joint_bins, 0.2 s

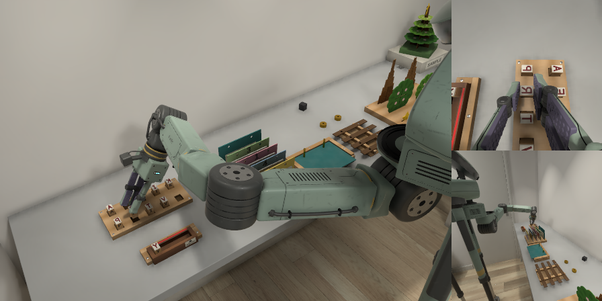R joints -58 104 99 93 110 89 -106, 808 250 69, 20 54 -82, 94 -34 0, 21. Torso joints 618. Base. Camera 115 677 814, 51 -61 -61, -79 -61 -6

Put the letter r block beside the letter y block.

118 134 121 140 123 132 128 33 128 128 128 128
